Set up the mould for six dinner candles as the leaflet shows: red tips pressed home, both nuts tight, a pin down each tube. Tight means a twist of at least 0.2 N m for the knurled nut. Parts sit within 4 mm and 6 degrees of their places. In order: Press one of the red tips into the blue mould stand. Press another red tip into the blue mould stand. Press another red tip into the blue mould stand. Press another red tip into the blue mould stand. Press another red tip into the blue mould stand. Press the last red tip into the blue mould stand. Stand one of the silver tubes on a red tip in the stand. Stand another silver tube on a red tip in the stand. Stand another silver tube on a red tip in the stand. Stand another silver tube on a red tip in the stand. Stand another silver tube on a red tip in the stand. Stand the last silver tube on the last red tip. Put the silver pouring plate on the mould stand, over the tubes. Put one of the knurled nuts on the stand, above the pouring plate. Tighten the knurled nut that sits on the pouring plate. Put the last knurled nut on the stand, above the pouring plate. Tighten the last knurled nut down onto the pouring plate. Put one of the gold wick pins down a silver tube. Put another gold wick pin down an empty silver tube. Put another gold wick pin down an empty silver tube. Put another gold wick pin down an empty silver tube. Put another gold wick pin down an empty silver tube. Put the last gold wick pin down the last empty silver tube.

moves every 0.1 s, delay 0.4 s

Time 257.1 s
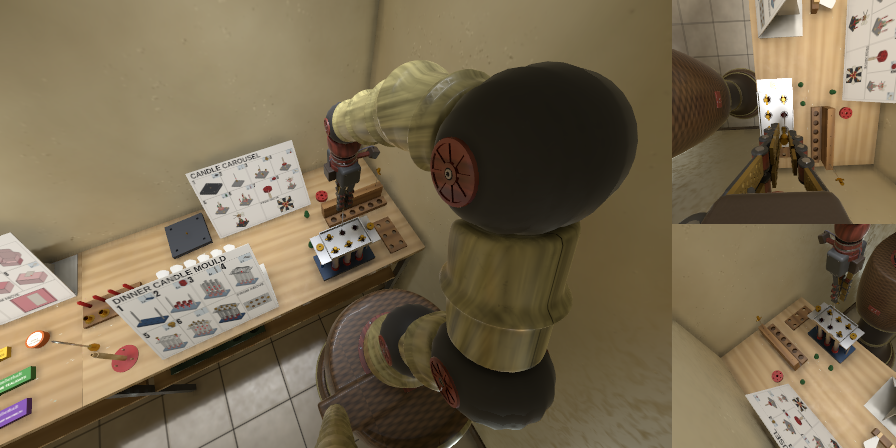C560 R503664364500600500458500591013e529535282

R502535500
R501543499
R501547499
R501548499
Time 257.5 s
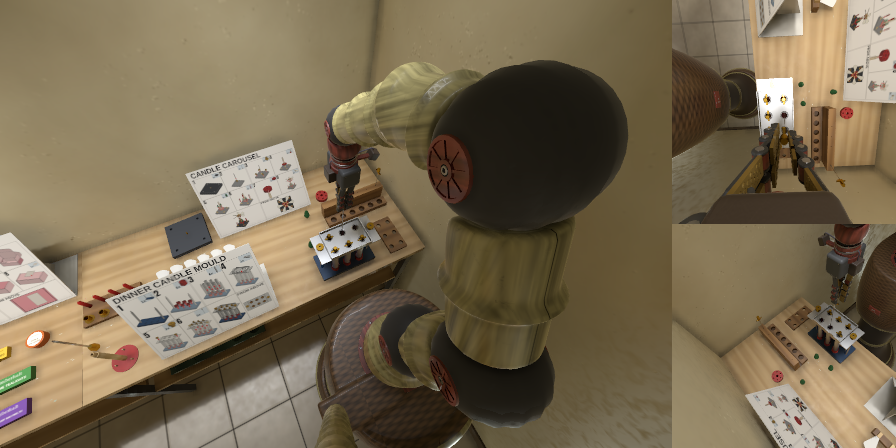C560 R503667364500600500458500591013e528535284

R501546498
R501537499
R501527499
R501518499
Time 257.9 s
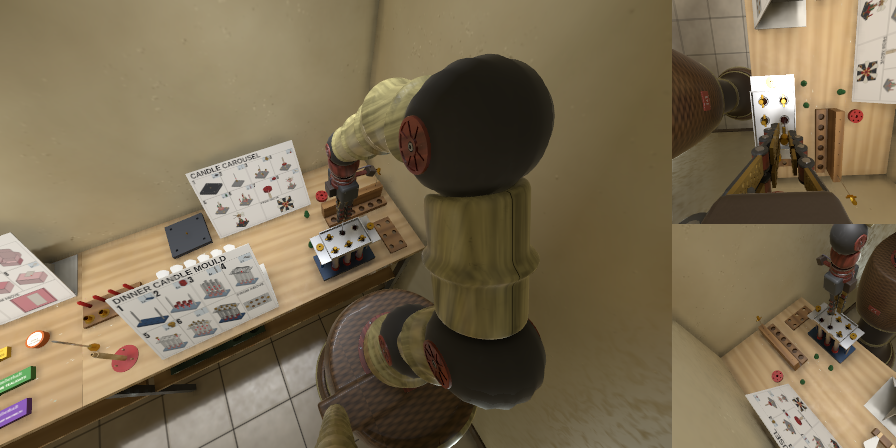C560 R503687364500600499458501591013e524542298

R501513498
R501506499
hold
hold
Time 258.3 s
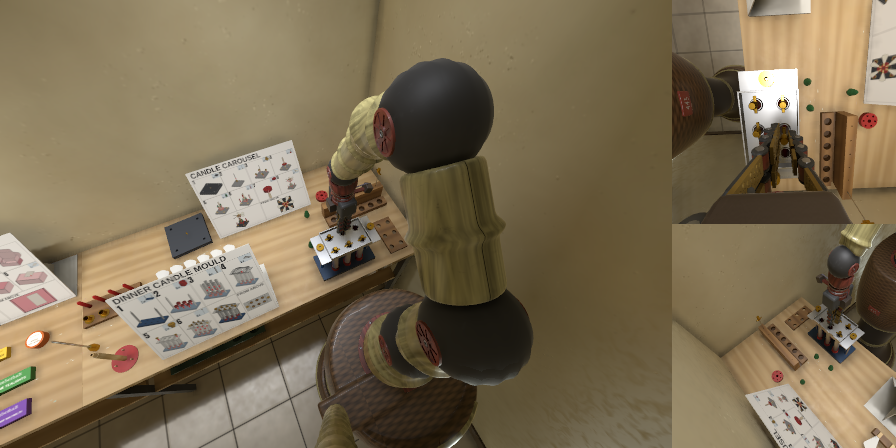C560 R503702363500600499458501591013e521548307

hold
R501499499
R501501499
R501503499
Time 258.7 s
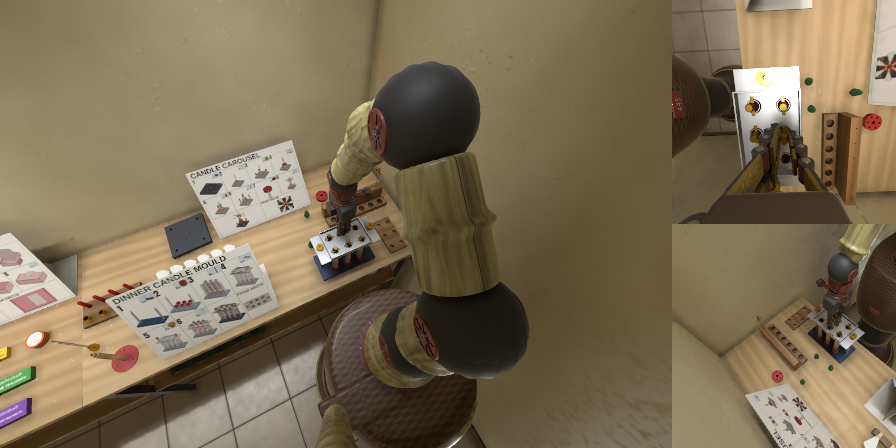C560 R503705363500600500458500591013e521549308

R501504499
R501502500
hold
R501498499
hold
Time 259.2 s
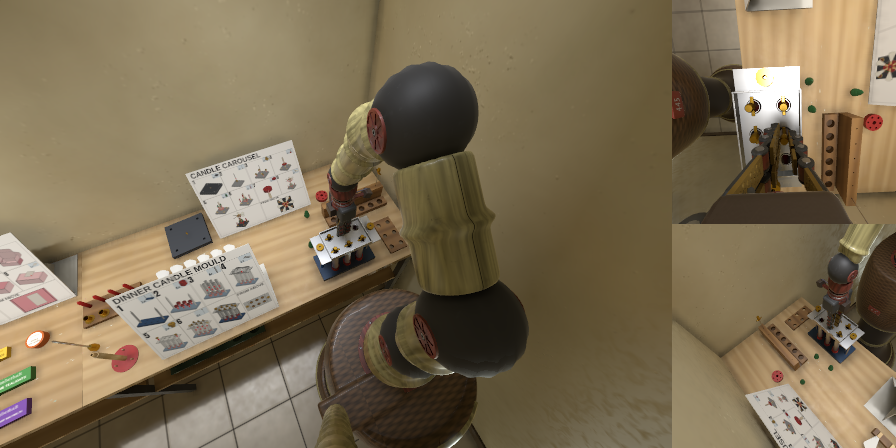C560 R503706363500600500458500591013e520550309

hold
hold
R501501500
R501503500500499500514
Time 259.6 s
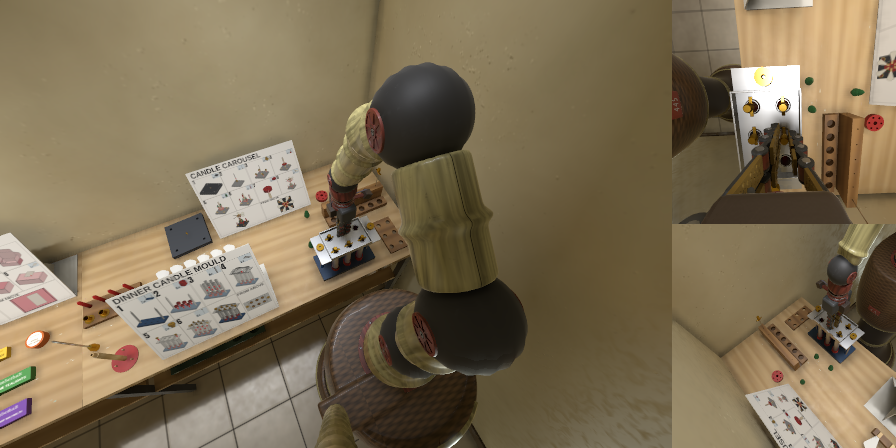C560 R503707363500600500458500591013e520550309

R501502499500499500508
hold
hold
hold
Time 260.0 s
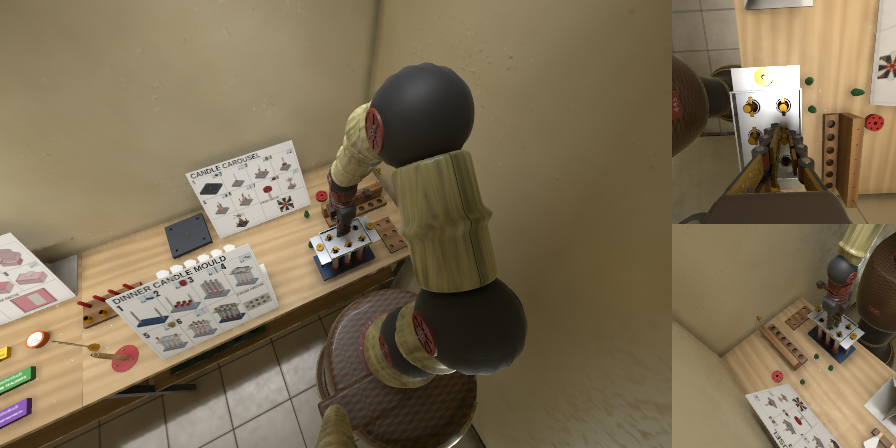C560 R503708363500600500458500591013e520550310

hold
R501497499
R501490499
R502483502500502500505
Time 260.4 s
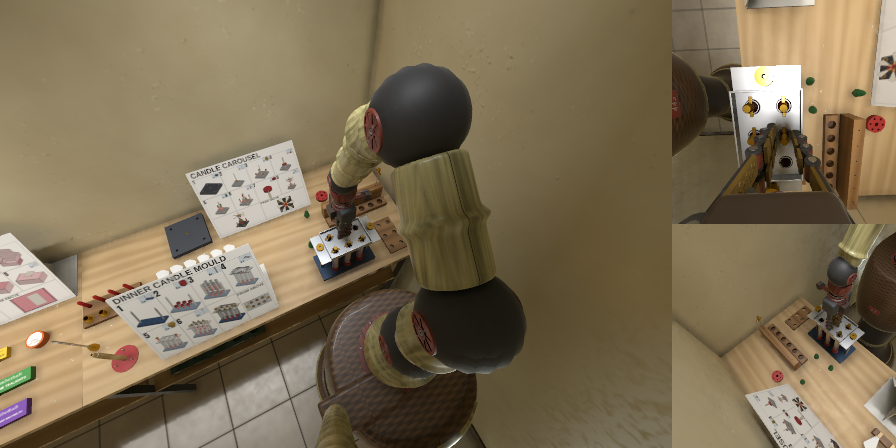C560 R503708363500600500457500590021e520550310

R507479512500508500500
R514479525500515500500
R523486541500524500500
R529493553500531500500
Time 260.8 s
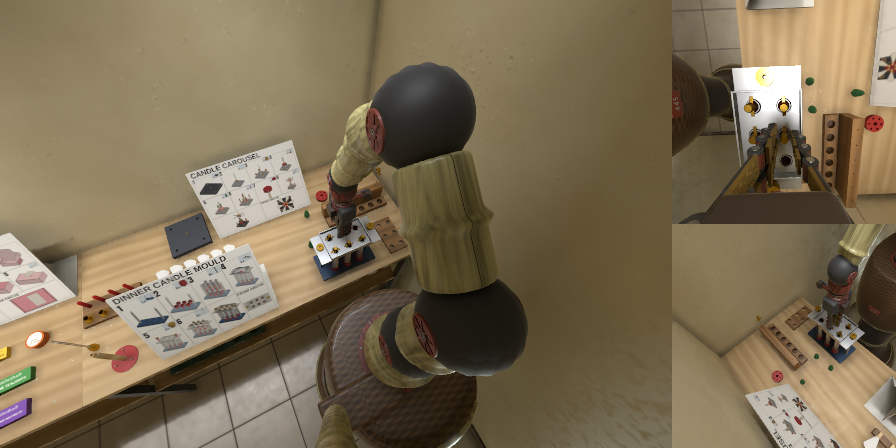C560 R503705364500600500458500591021e521549308

R531499557500535500500
R531498558501535500500
R532498556501535500500
R531496556501535499500
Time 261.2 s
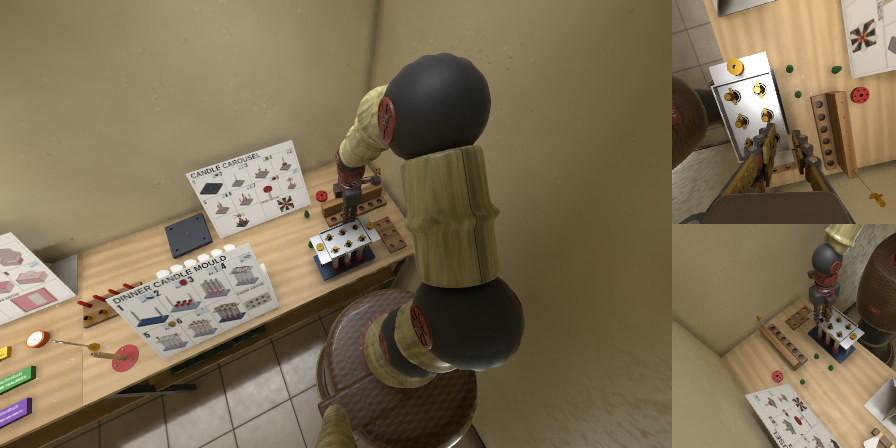C560 R511699380500600500489500599026e525549315

R531497556501535499500
R530497557501535499500
R530498557501535500500
R529499556501534500500
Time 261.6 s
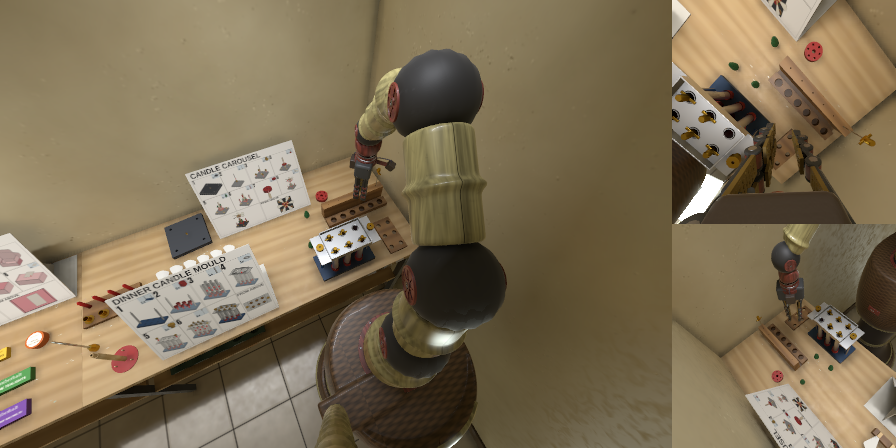C560 R523699400499600499534501594026e529555324

R525503547501529499500
R519508535501522499500
R510513518502513499500
R502514505
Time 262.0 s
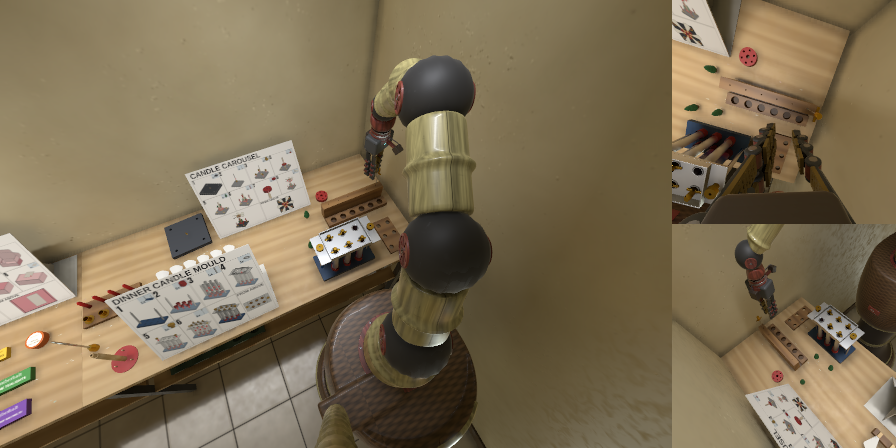C560 R537699427499600499580501560026e536567343

R499509498
hold
hold
hold
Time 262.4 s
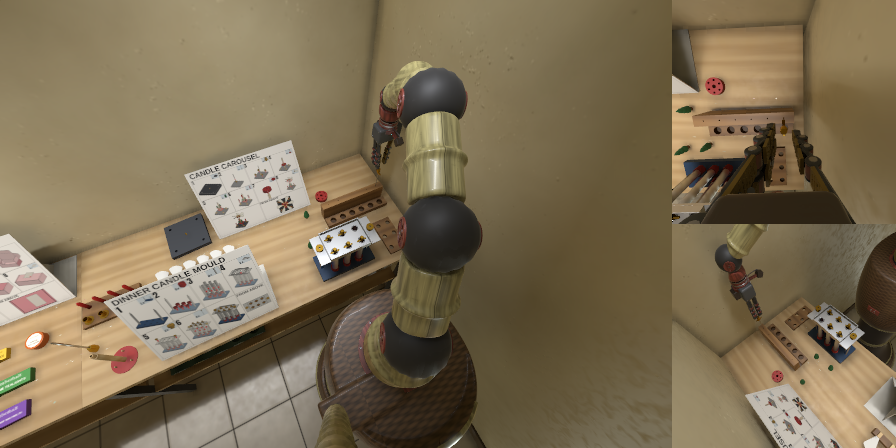C560 R542704437500600499591500542026e538575349

R499499499
hold
R498498498
R497497498
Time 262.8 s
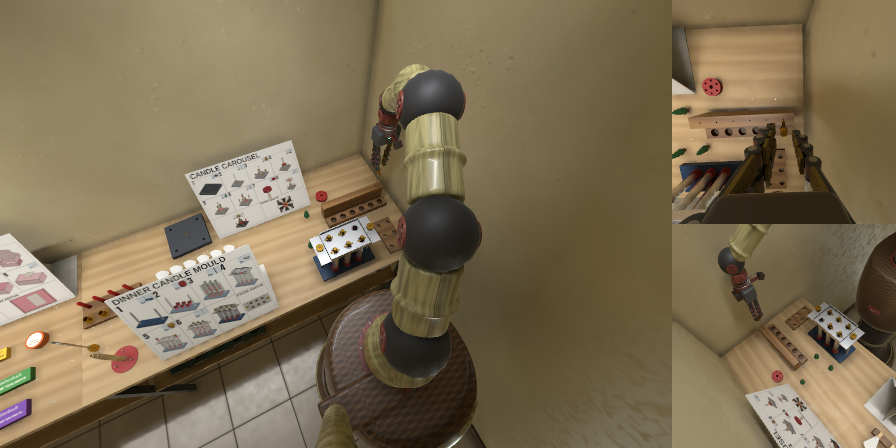C560 R542705437500600500591500542026e538576350

hold
R499498498
hold
hold
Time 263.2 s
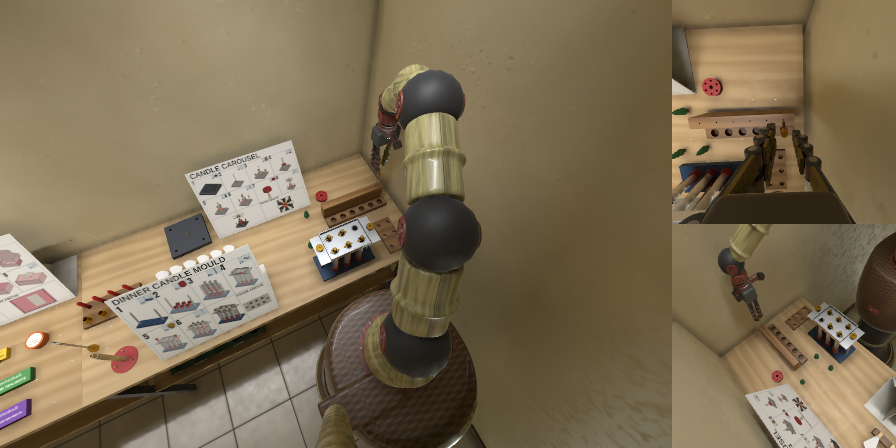C560 R542705437500600500591500542026e538576350

R500504500
R500510501500500500496
R500513500
R499510500500500500482
R499506498
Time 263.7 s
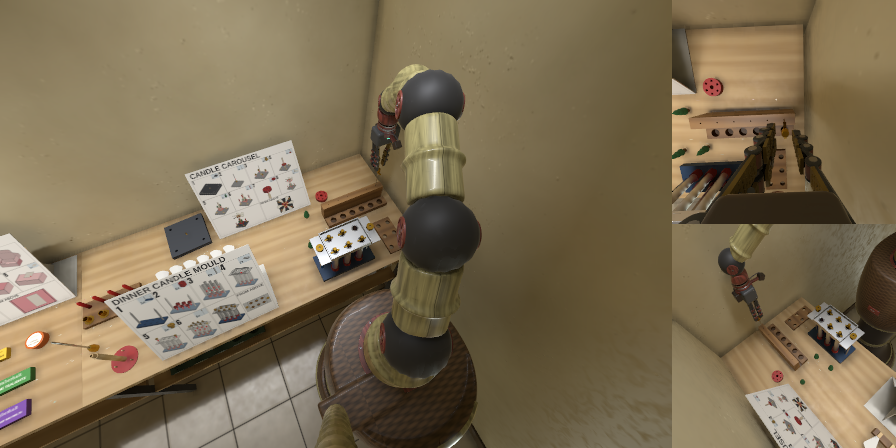C560 R542705437500600500591500542026e538576350

R499501498
R500498498
hold
hold
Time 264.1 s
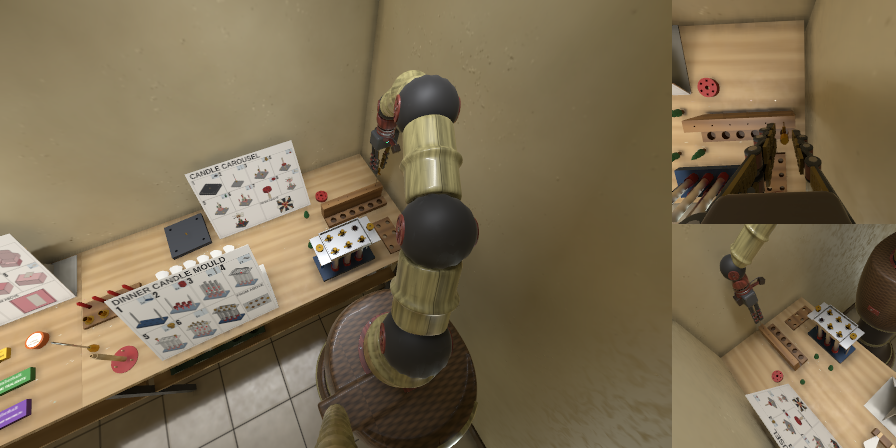C560 R542711438500600500591500542021e538580352

hold
hold
hold
hold
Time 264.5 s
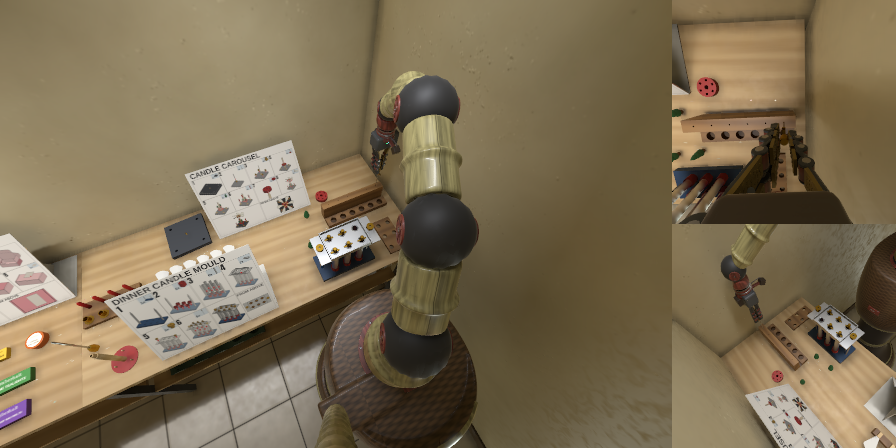C560 R542711438500600500591500542013e538580352

hold
R500497498
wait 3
R500491499
R500481499
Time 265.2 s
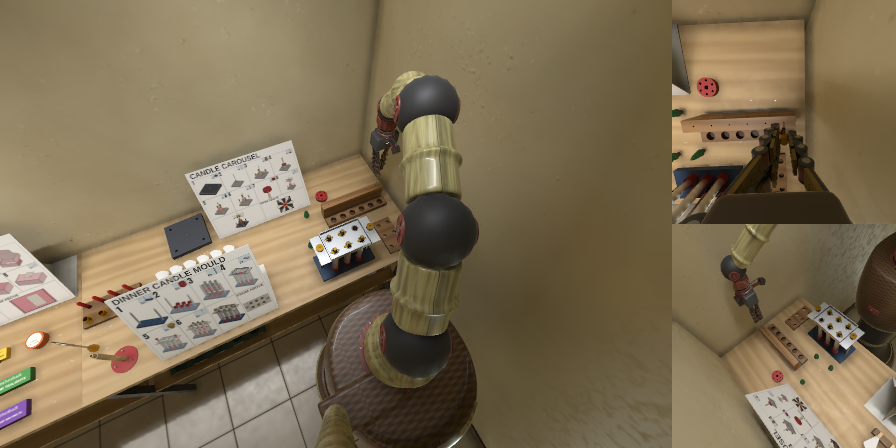C560 R542711438500600500591500542013e538579352

R500467498
R500458498
R499453498
R499454496500499500500
R495458487500493500500
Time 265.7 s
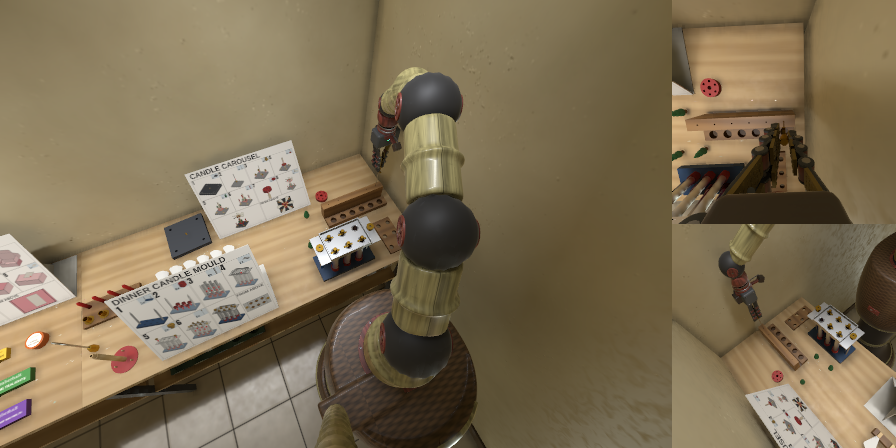C560 R542706437500600500591500542013e538578351

R490463475499485500500
R484469459499475500500
R479471448499468500500
R477473442500464499500
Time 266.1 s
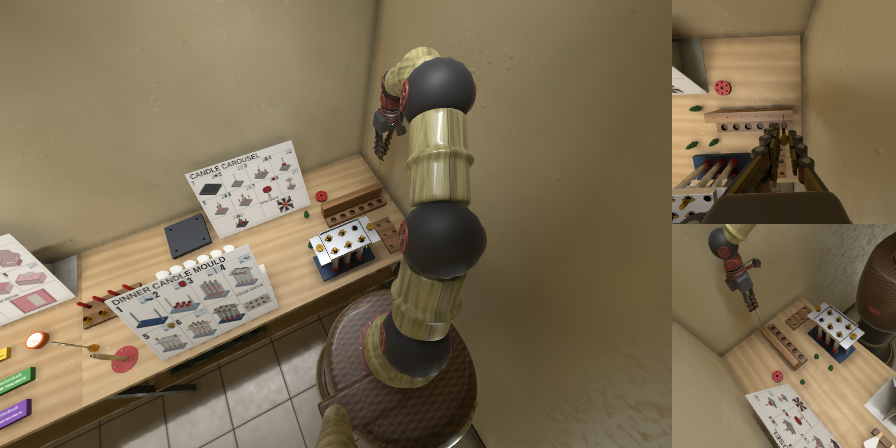C560 R541686436500600501589500546013e537565342

R477473442499464499500
R478474443498464500500
R478474443498464500500
R478475443499464500500
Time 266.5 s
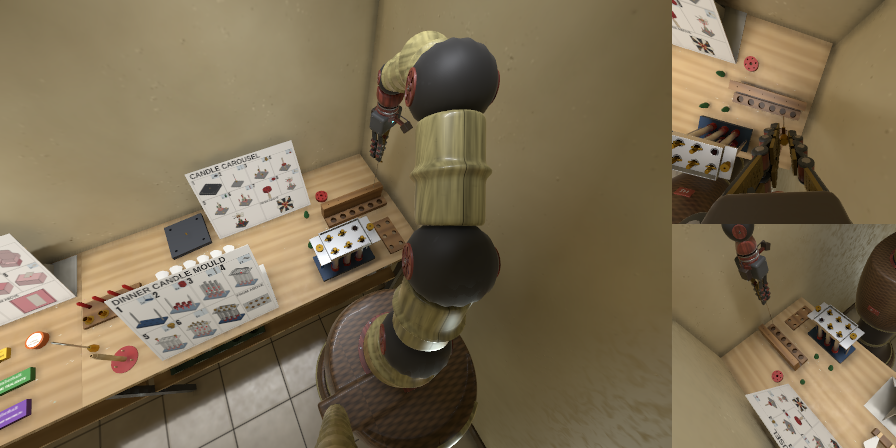C560 R533674417500600501562499579013e534551325

R478474443499463500500
R478474443498463500500
R479478445498464500500
R483495456498472500500
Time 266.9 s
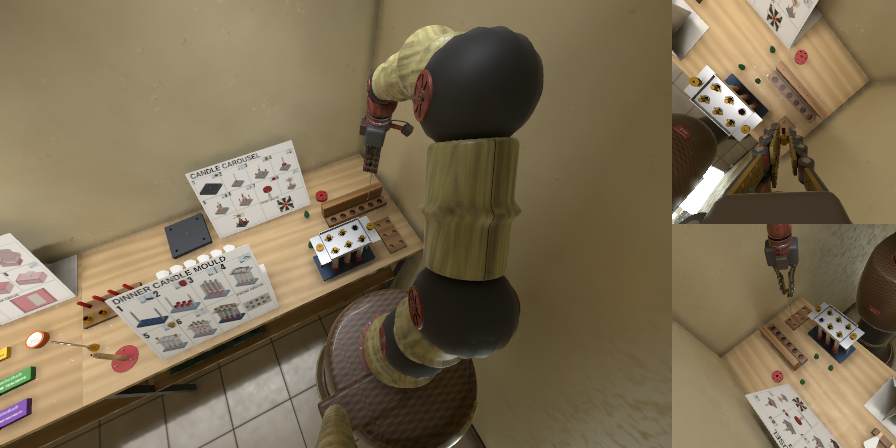C560 R525665397500600501521499598013e532542309

R488512469499481500500
R494520485499490501500
R499518496499497501500
R502510500
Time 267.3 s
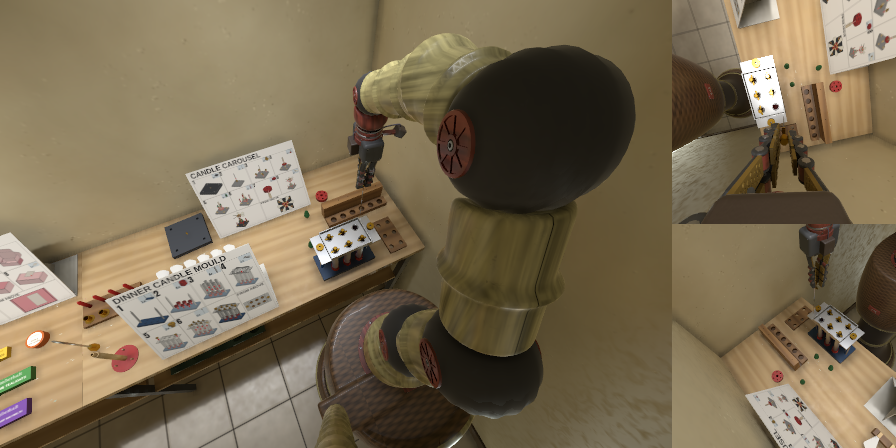C560 R516656373501600501466499594013e531534284

hold
hold
R501498497
hold
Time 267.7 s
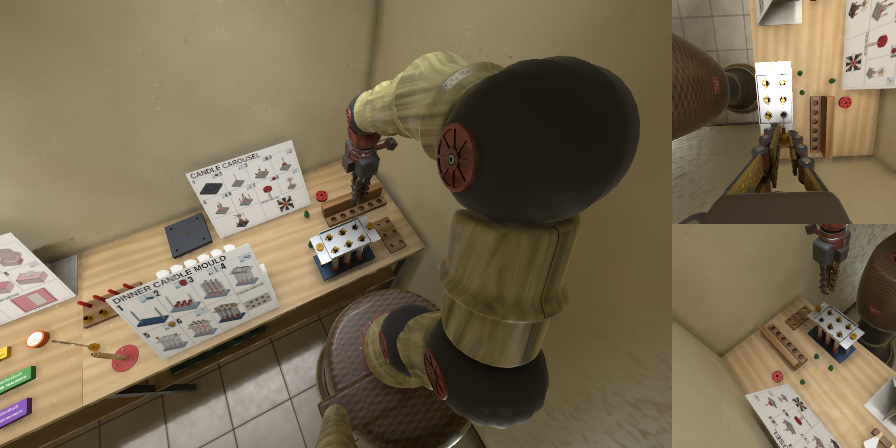C560 R514664369500600500458500591013e530535284

hold
R501500501
R502500501
hold
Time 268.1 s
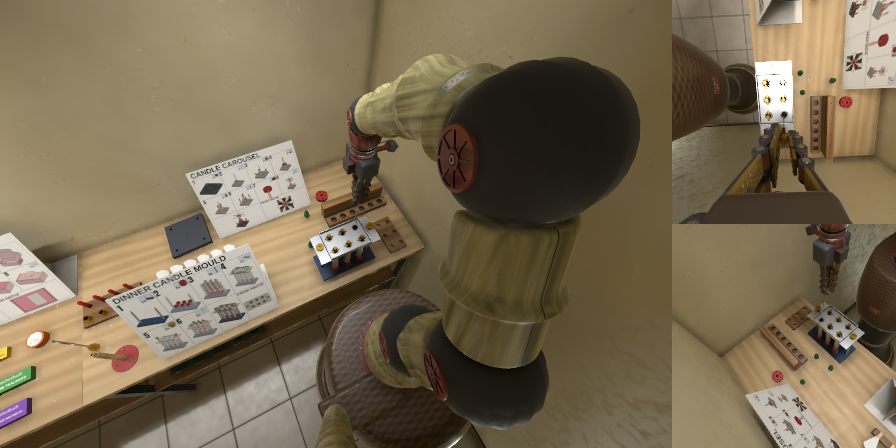C560 R514664369500600500458500591013e530535284

hold
hold
R500505499
R500513500500499500500
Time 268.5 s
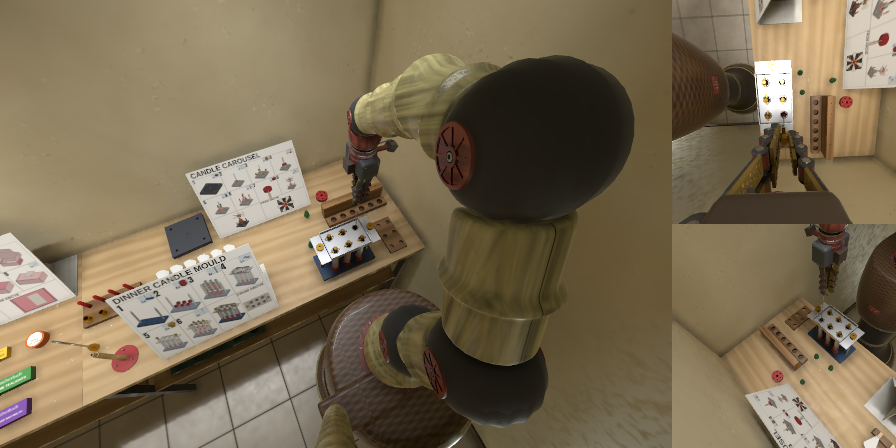C560 R514664369500600500458500591013e530535285

R501525500
R501535500
R501544499
R501547499
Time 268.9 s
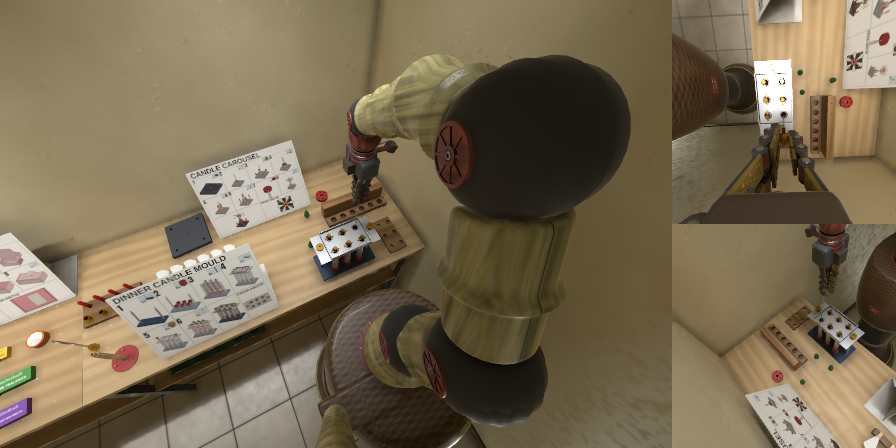C560 R514666369500600500458500591013e530535285

R501548498
R501546498
R501537498
R501527499
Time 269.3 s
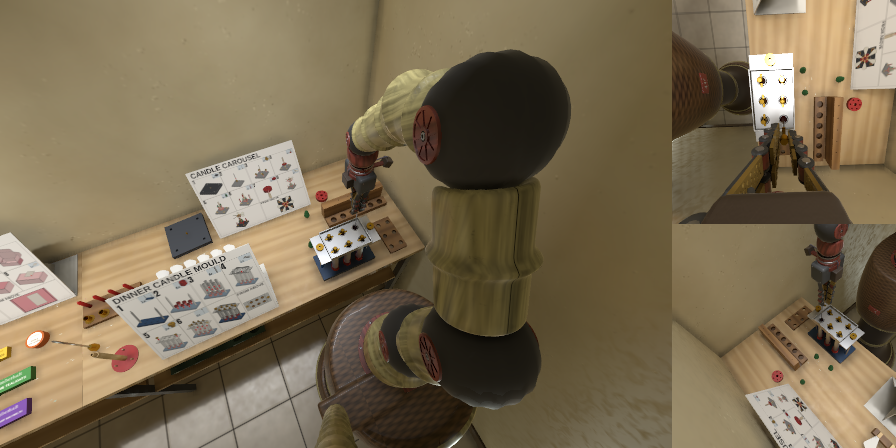C560 R514682369500600499457501590013e529539294

R501518499
R501513499
R500506499
hold
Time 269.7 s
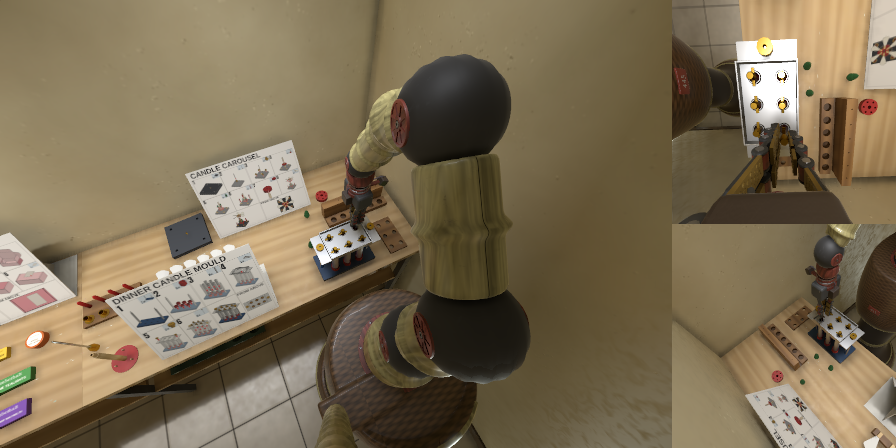C560 R514702369500600500457500590013e526548308

hold
hold
R501499499
hold
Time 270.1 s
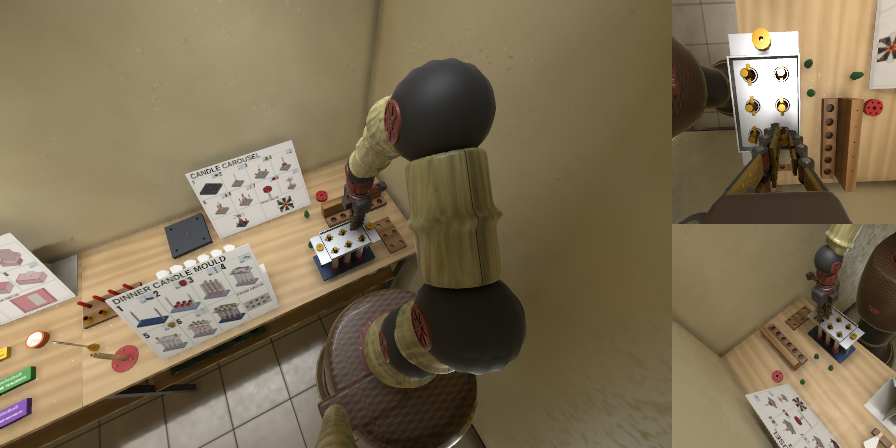C560 R514705369500600500457500590013e526550311

hold
R501498499
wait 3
R501499499
R500500498
R500503498
R500504499
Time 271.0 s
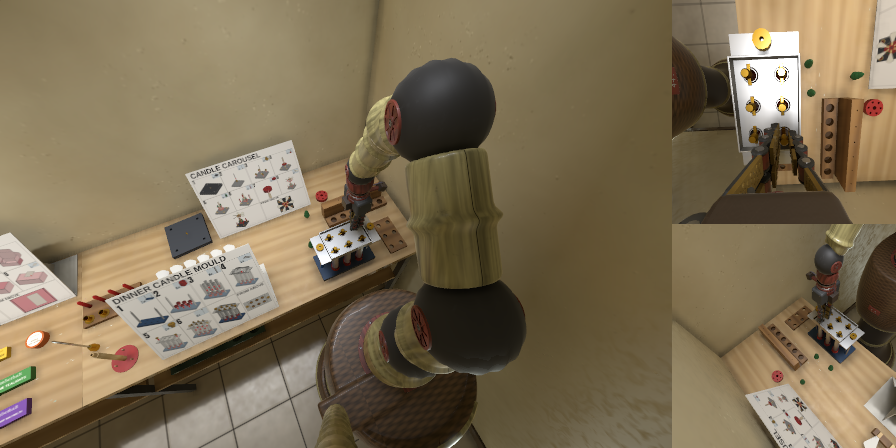C560 R514705369500600500457500590013e526550311

R501503500
hold
hold
hold
hold
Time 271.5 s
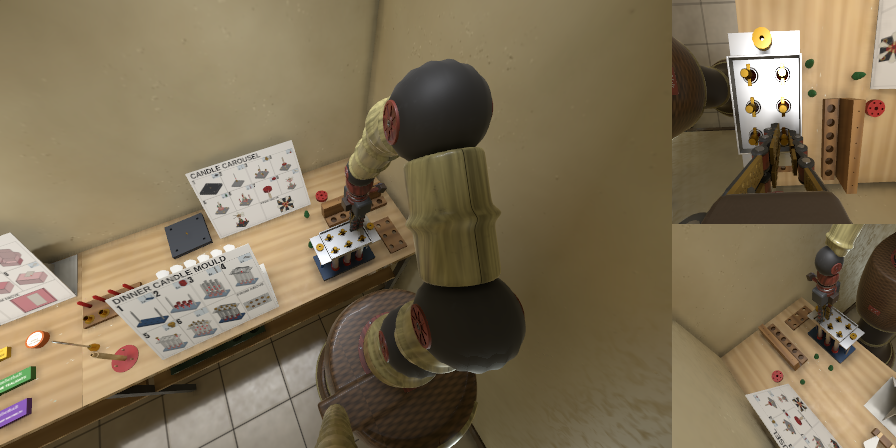C560 R514707369500600500457500590013e525550312

hold
R500498499
hold
hold
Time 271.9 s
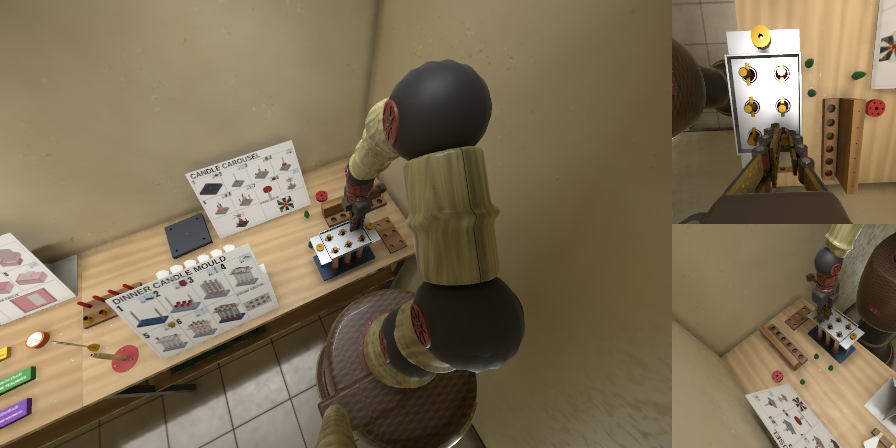C560 R514707369500600500457500590013e525551312

hold
R501500499
R500502499500500500514
R500502499500500500508
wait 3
R501498499
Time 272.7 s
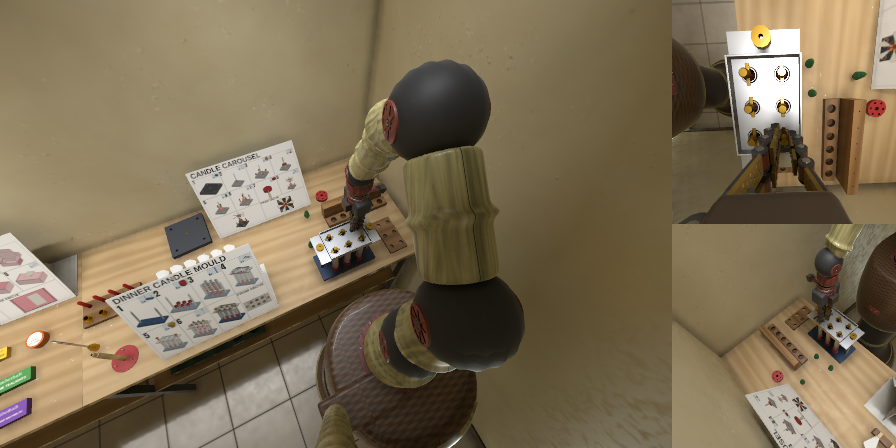C560 R514708369500600500457500590013e525551313

R501497499
R501492499
R500485498500500500540
R499472497500500500540
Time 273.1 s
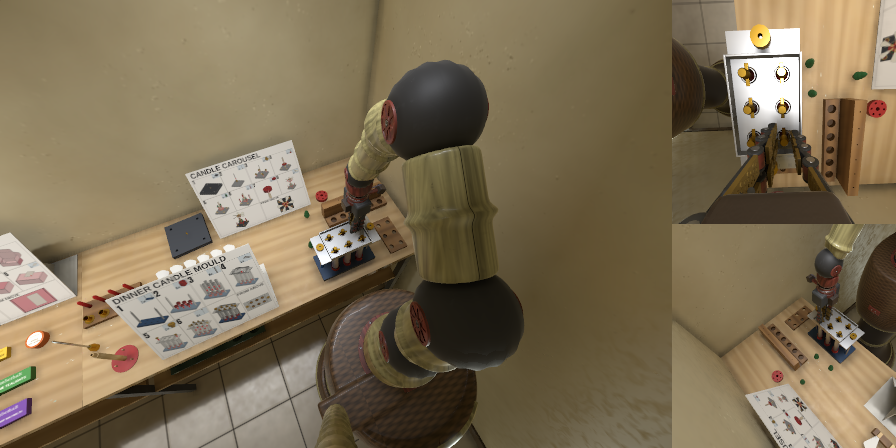C560 R514708369500600500457500590021e525551313

R496461494500500500540
R488455486500500500540
R480455476500500500540
R475456471500500500540
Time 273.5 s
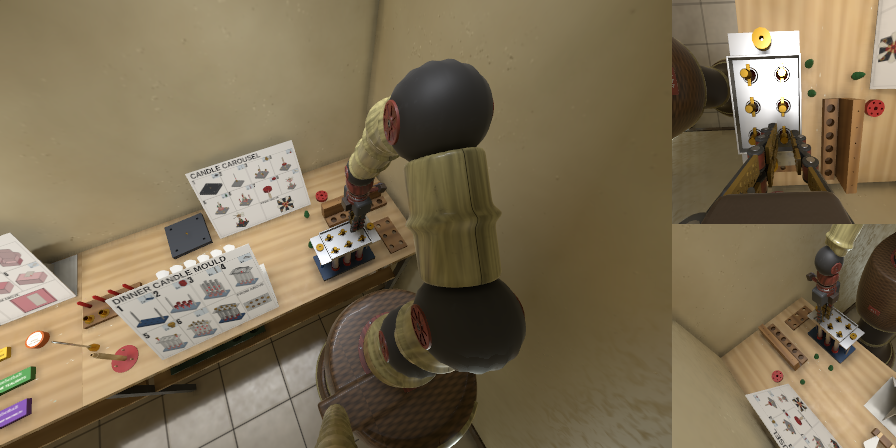C560 R514705368500600500457500590021e525549310

R474458471499500500539
R476462473
R480470477
R488488486
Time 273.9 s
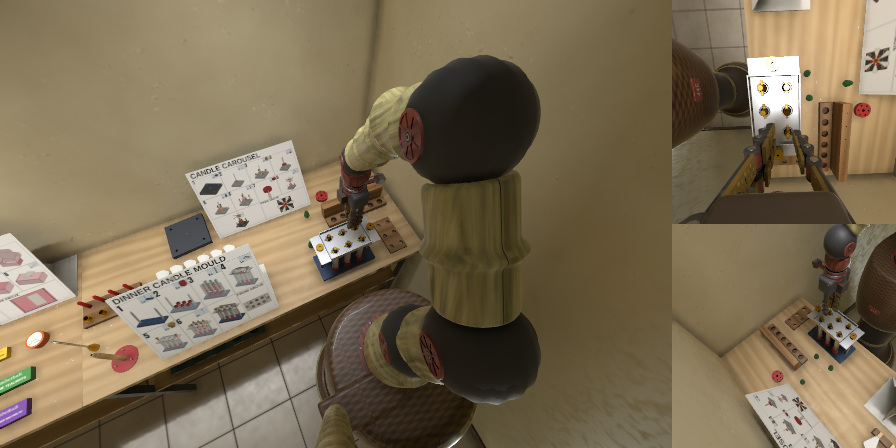C560 R508686362500600501458499591035e527539290

R496504496
R501508500
hold
R501498499
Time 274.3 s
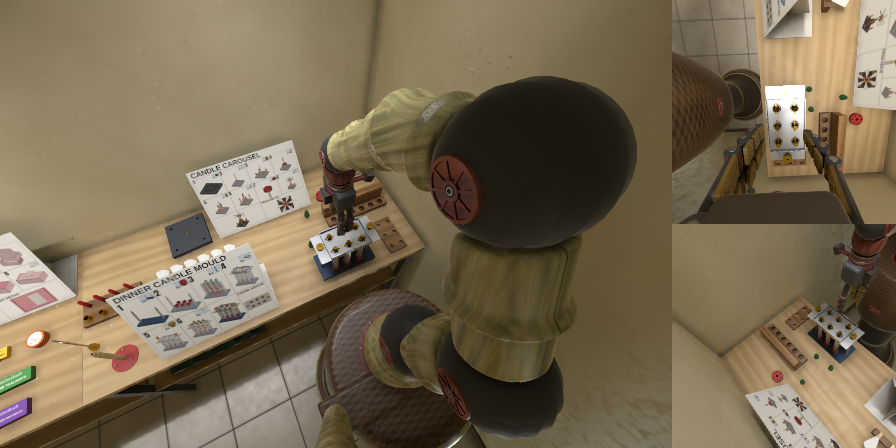C560 R498672352501600501458499591070e529535279

hold
hold
hold
hold
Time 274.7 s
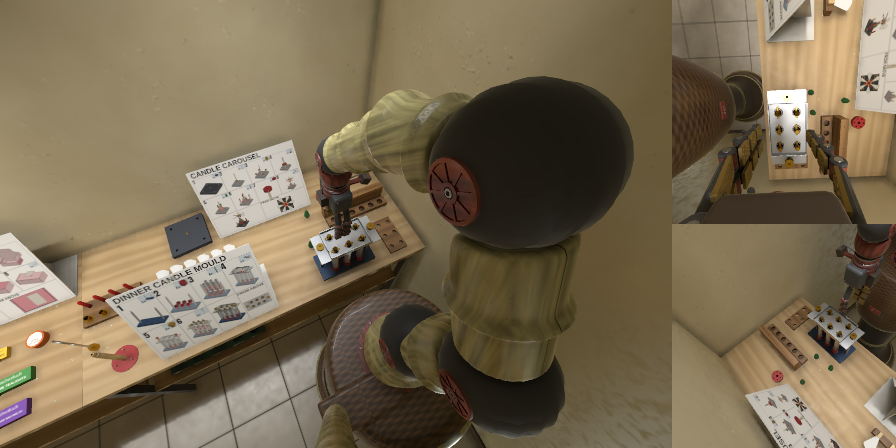C560 R498675352501600500458500591070e528535280

hold
hold
hold
hold
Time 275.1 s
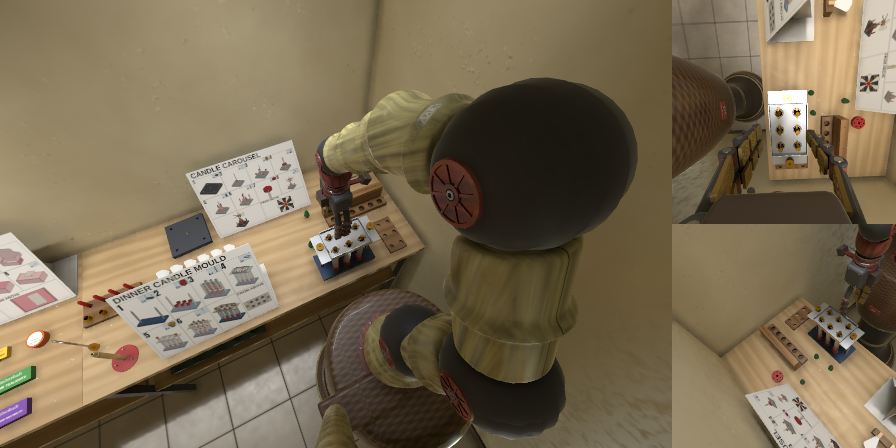C560 R498675352500600500458500591070e528535280

hold
hold
hold
hold
